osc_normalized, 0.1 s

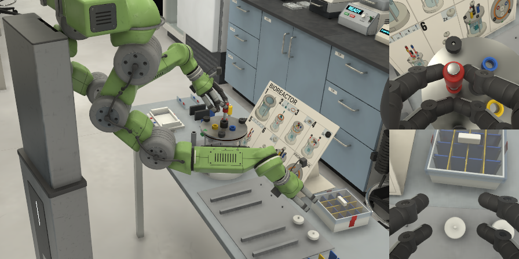R 530 -427 106, 66 -6 -75, -10 -100 0, 50, tips 19 -33 147, 18 33 147, -18 33 146, -18 -33 147. L 543 18 234, 48 -42 -77, -67 -74 -2, 13, tips 19 14 145, 18 -15 145, -18 -5 141, -18 4 141. Base. Camera -481 -1223 1033, 51 71 -49, 82 -57 3

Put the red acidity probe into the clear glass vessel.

[0.000, 0.000, 0.000, 0.000, 0.000, 0.000, 0.21, 0.000, 0.000, 0.000, 0.000, 0.000, 0.000, 0.000, 0.000, 0.000, 0.000, 0.000, 0.000, 0.001, 0.001, -0.036, 0.000, 0.000, 0.000, 1.00, 0.000, 0.000, 0.000, 0.000, 0.000, 0.000, 0.000, 0.000, 0.000, 0.000, 0.000, 0.000, 0.000, 0.000, 0.000]
